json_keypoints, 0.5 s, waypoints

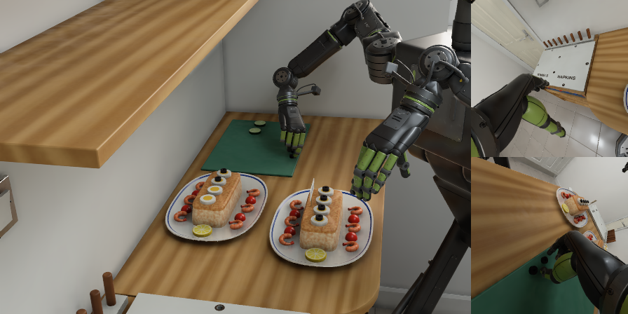R 115 -520 29, 16 -4 -99, 26 97 0, 18, tips 15 24 124, 15 69 125, 6 44 74, -10 40 66, -21 39 59. L 429 177 318, 0 0 -100, -100 0 0, 96, tips 15 12 123, 21 -106 124, 4 -106 125, -13 -107 122, -28 -104 102. Base. Camera 1171 916 858, -46 -78 -43, -85 52 -4
{"right": {"points": [96.1, -515.4, 147.4, 110.6, -538.7, 29.1, 120.4, -502.3, 29.1], "thumb": [15.2, 23.8, 124.3], "index": [15.3, 69.4, 125.1], "middle": [6.2, 43.7, 74.3], "ring": [-9.8, 39.8, 65.8], "little": [-21.2, 39.0, 59.3]}, "left": {"points": [429.4, 177.4, 437.8, 371.4, 177.4, 317.9, 487.4, 177.4, 317.8], "thumb": [15.0, 12.0, 123.1], "index": [21.1, -105.6, 124.2], "middle": [4.0, -106.2, 125.3], "ring": [-12.6, -106.9, 121.5], "little": [-28.2, -104.4, 102.2]}, "base": [0.0, 0.0, 0.000]}

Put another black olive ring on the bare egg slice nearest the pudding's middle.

{"right": {"points": [96.5, -514.8, 141.6, 110.8, -538.3, 23.3, 120.8, -501.4, 23.3], "thumb": [14.9, 23.6, 124.6], "index": [14.6, 69.7, 124.9], "middle": [6.1, 44.1, 74.1], "ring": [-9.8, 39.9, 65.6], "little": [-21.7, 40.0, 57.9]}, "left": {"points": [429.0, 178.3, 437.8, 371.0, 178.1, 317.8, 487.0, 178.2, 317.8]}, "base": [0.0, 0.1, 0.000]}
